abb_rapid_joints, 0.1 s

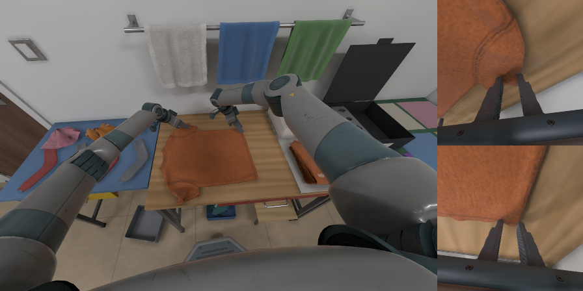R joints 83 9 -123 50 85 -81 -41, 743 -248 26, -2 -50 -86, 100 -5 0, 27. L joints 57 19 -61 60 65 -52 -17, 825 79 25, 39 -43 -81, 74 68 0, 28. Torso joints 752. Base. Camera 132 -12 690, 60 -10 -79, -17 -99 0
T_ROB_R: MoveAbsJ [82.6,8.7,-122.9,49.7,84.8,-81.1,-41.0], vmax, fine, tool0;
T_ROB_R: g_MoveTo 27.3;
T_ROB_L: MoveAbsJ [56.7,19.4,-61.4,60.3,65.3,-52.5,-17.3], vmax, fine, tool0;
T_ROB_L: g_MoveTo 28.2;
Set_torso [752.1];
Set_base [0.0,0.0,0.0];

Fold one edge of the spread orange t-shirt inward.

T_ROB_L: MoveAbsJ [56.6,19.3,-61.3,60.0,65.4,-52.4,-17.5], vmax, fine, tool0;
